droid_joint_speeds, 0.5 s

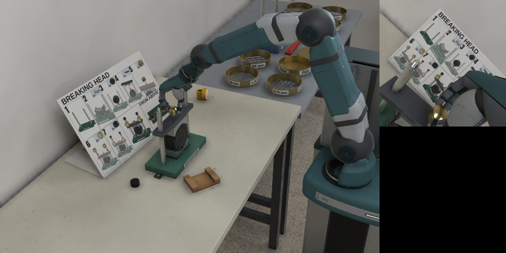R joints 88 17 103 23 -1, 98 -574 194, -1 0 -100, 5 -100 0, 24, tips 16 26 124, 21 65 125, 4 65 125. Torso joints 546. Base. Camera 1169 220 1013, -69 -47 -56, -53 84 -5

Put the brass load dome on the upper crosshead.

[-0.01, 0.04, 0.04, -0.09, -0.02, 0.90, 0.000, 0.000, 0.000, 0.000, 0.000, 0.000, 0.000, 0.000, 0.000, 0.000, 0.000, 0.000, 0.000]
